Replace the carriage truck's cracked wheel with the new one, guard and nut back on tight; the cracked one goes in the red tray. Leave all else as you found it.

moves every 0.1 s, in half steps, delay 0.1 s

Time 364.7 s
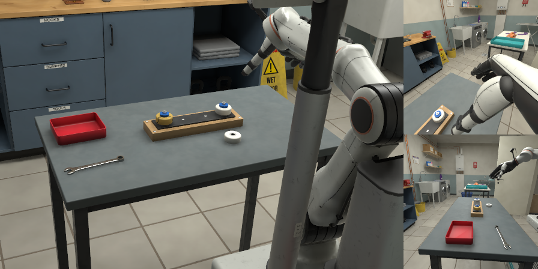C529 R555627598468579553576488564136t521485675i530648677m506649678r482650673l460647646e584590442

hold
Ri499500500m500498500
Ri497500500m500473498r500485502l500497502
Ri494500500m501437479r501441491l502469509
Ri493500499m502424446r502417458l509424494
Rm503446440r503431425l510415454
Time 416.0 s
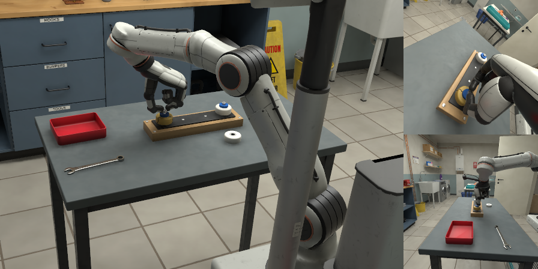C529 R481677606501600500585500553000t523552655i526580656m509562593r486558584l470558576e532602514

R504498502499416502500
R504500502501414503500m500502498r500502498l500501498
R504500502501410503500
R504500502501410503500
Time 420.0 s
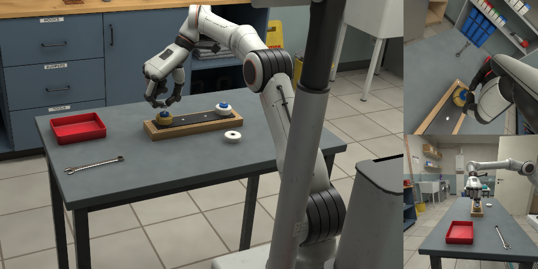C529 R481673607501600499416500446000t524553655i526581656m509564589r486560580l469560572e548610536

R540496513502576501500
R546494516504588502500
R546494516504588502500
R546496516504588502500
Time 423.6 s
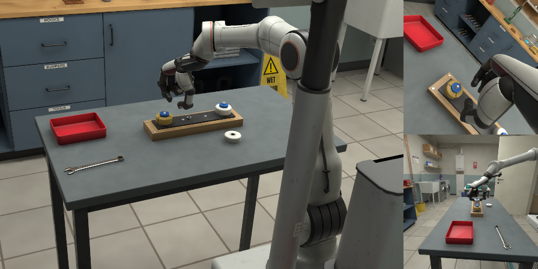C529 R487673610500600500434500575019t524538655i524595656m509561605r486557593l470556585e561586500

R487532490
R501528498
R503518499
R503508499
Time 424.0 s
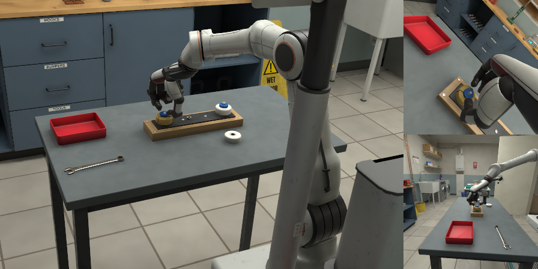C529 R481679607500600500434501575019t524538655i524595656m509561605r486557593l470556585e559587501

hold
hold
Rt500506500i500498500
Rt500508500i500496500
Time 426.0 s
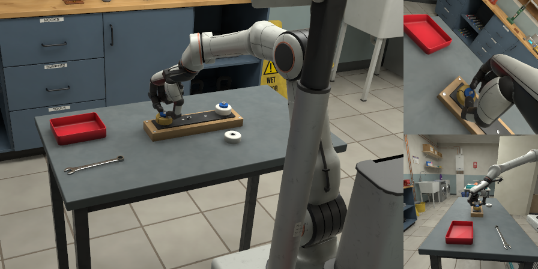C529 R481681607500600500434500575010t524543654i525586656m509561597r486557586l470557578e559587501

R503492499r499502499
R503484499
R502478496t500504499i501495499
R502478496m500500499r500501498l500500499
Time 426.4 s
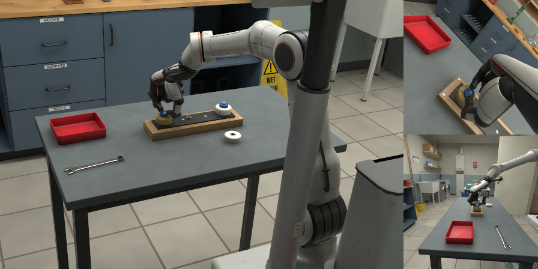C529 R481679607500600500434500575010t524543654i525586656m509562595r486559584l470558577e559587501

R501478498t500505499i501494498m500501497r500501497l500501498
R503480499t501505498i501493497m500501496r500501497l500501497
R504480500r500501497
R508484501m500500498l500501498
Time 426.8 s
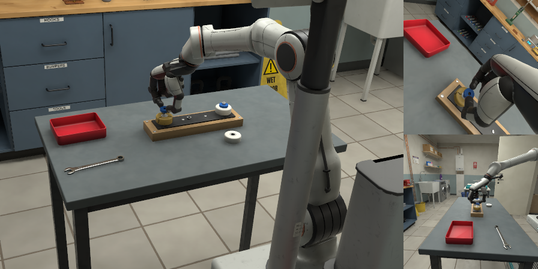C529 R481675607500600500434500575010t524543655i525586657m509563592r486560582l469558575e560586500

R515488506
R524492510
R548494521
R571496531
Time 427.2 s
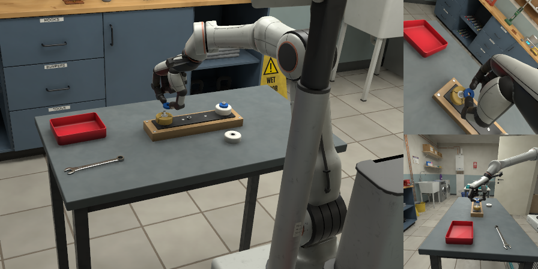C529 R484673609500600500434500575010t524543655i525585657m509563590r486561580l468559573e561586500

R588500538
R588506538
R573520532
R555536524
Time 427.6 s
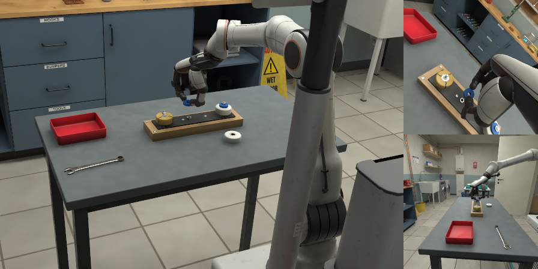C529 R501673617499600500434500575010t524543655i525585657m509563590r486561580l468559573e564586501

R532552512
R514558504
R501542498501500498500
R499522497t500505498i501496498m500501499r500501499
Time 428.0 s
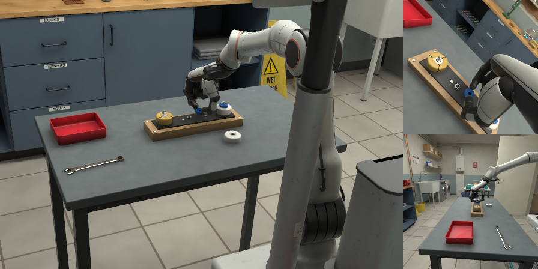C529 R509683620499600499434500575010t524543655i525585657m509563590r486561580l468559573e565587505

R501506498t500502499i500499499m500500499r500500499
Rt500499500i500501500m500499500r500499500
Rt500498500i500501500m500499501r500500501
Rt500497500i500502500
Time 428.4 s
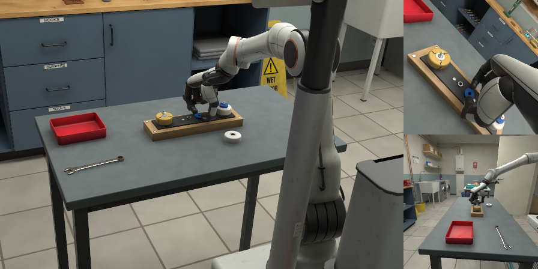C529 R509686620500600499434500575010t524543655i525586657m509564589r486561579l468559572e564588506

Rt500497500i500503500
Rt500495500i499507500m500500502r500499502l500499502
Ri499508500m500499508r500497505l500500504
Rt500498500m500498510r500499504l501499505
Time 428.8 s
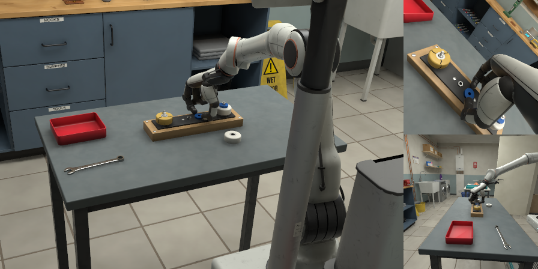C529 R509687620500600499434501575015t524540655i525589657m509563590r486561581l468559573e564588506

Rm500499510r500498509l502497508
Rt500501500m500500507
Rr500499507l501498504
R501496498m500501502l500500502
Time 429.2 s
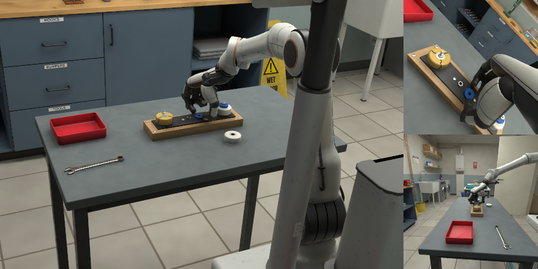C529 R509687620500600499434500575020t524537655i524596657m509561603r486557590l470556582e564588506

R501488498l500500502
R501476498m500500501
R501462498
R501458498
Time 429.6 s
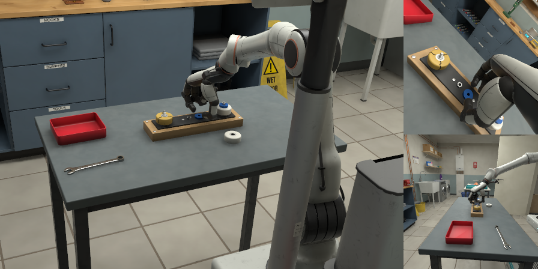C529 R508684620500600500434500575020t524537655i524596657m509562605r486557594l470556584e565587506

R501464498
R503476499
R503482499
R501484498
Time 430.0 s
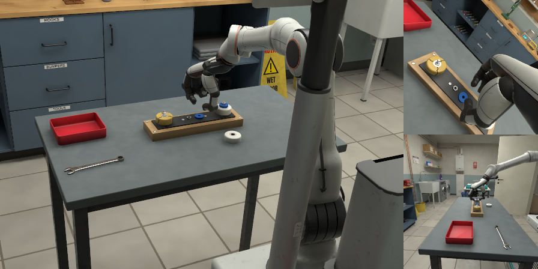C529 R508677620500600500434500575020t524537655i524596657m509562605r486557594l470556584e565587504

R501488498
hold
hold
hold
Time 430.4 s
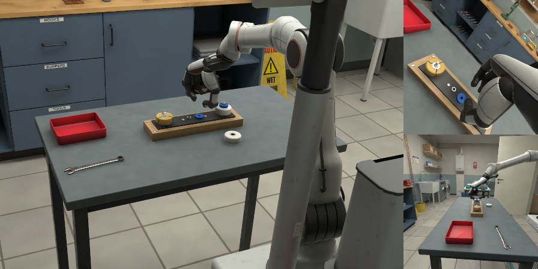C529 R508675620500600500434500575020t524537655i524596657m509562605r486557594l470556584e565586503

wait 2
Rt500497505i498505507
Rt500483517i497522518
Rt499464522i497540520
Rt501457514i500539511
Rt499467503i501527500
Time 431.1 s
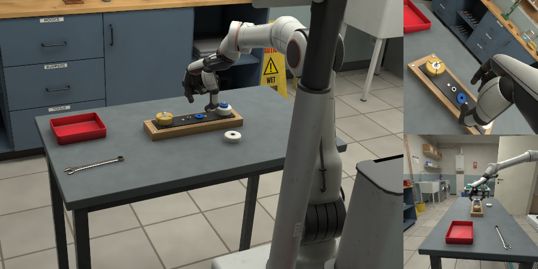C529 R508675620500600499434500575039t524526668i521612672m509562605r486557594l470556584e565586503

Rt498484498
Rt497493499
Rt499497499
hold
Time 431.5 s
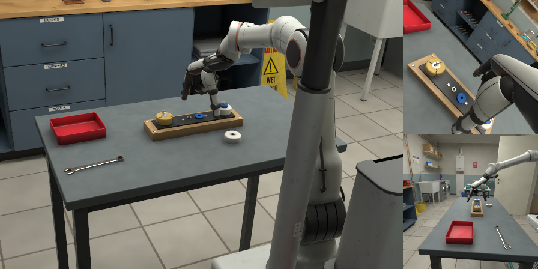C529 R508675620500600499434500575097t522486676i521648676m509562605r486557594l470556584e565586503

Rt500499500
hold
hold
R493488495498514504500t500508502i500497501
R484480491497528507500t500512502i500492502
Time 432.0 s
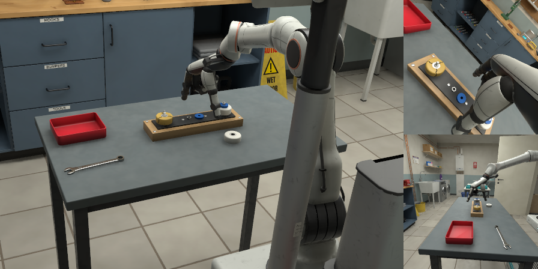C529 R508675620500600499434500575099t521484675i521648676m509562605r486557594l470556584e565586503

R478480486495536511500t500511501i500488502
R476486485493540510500t500511499i500489500
R476488485495540511500t500509499i500490499
R477490483497540512500t500511500i500490500
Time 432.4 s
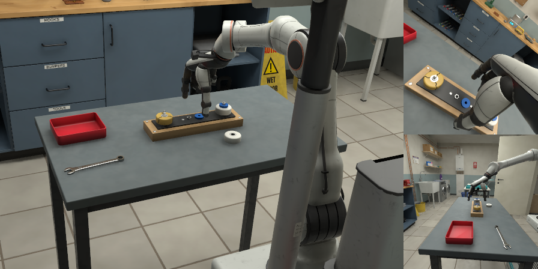C529 R504672618492600496455500590078t521498677i522635679m509562605r486557594l470556584e565585499

R479490484497538512500t500512500i500488500
R477488483497538512500t500513500i500487500
R479490484499538513500t500511500i500489500
R479490484500536511500t500501500i500498500
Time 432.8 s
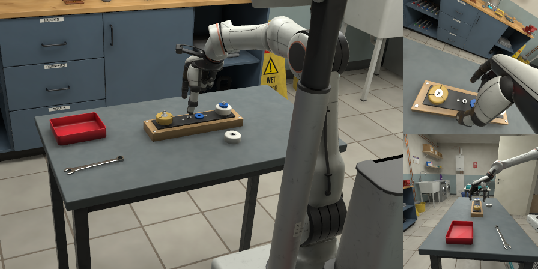C529 R498670615482598497484500599056t522513676i522620678m509562605r486557594l470556584e565584494

R478492481500536511500t500505500i500494500m500500498r500500498l501500499
R477490483501538512500t500502500i500496500m499500500r499500500l501500500
R476490481501540512500t500504500m500500501r500500501
R474492480501542513500t500504500i500495500m500500501r500500501
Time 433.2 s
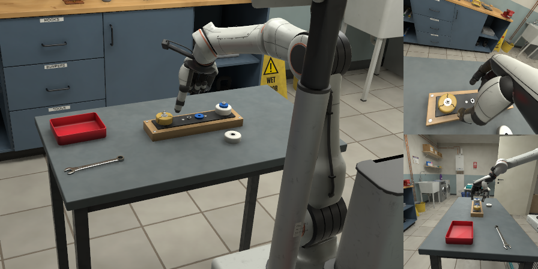C529 R492668612473596504513500599046t522520677i522612678m509562604r486557593l470556584e565583491

R472492479503544514500t500501500i499500500
R471494476505546513500i500501500
R469500476508548512500
R470510478508546512500
